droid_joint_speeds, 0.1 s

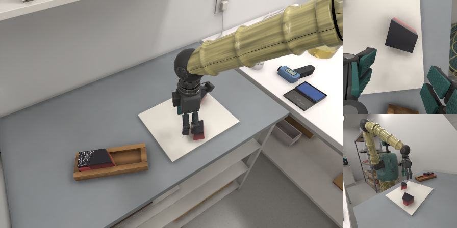R joints 154 10 23 110 -24 -51 135, 671 -103 971, 0 0 -100, -98 22 0, 80. Torso joints 482. Camera 247 110 1568, 60 -22 -76, -37 -93 -2

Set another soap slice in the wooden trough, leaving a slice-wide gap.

[0.00, 0.12, -0.16, 0.08, -0.10, 0.09, -0.11, 0.29, 0.010]
